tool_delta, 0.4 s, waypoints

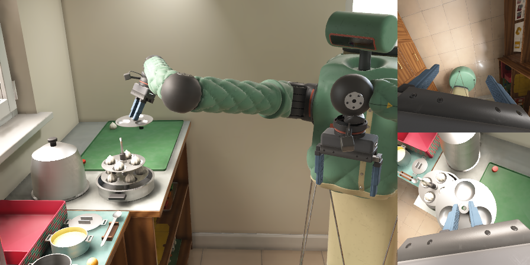R -279 595 1739, -43 86 -27, -55 -1 84, 23. L 306 507 947, 0 100 0, -84 0 54, 110. Base. Camera 830, -2 36 93, 100 5 0

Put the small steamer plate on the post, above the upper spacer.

R546451506504500495478 L500500500 B500500500
